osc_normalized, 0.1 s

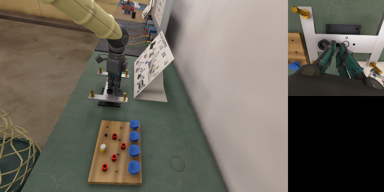R 775 12 956, -1 0 -100, 35 94 0, 13. Camera 762 -584 1390, 21 75 -62, 98 -13 17

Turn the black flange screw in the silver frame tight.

[0.000, 0.000, 0.000, 0.000, 0.000, 0.000, 0.60]
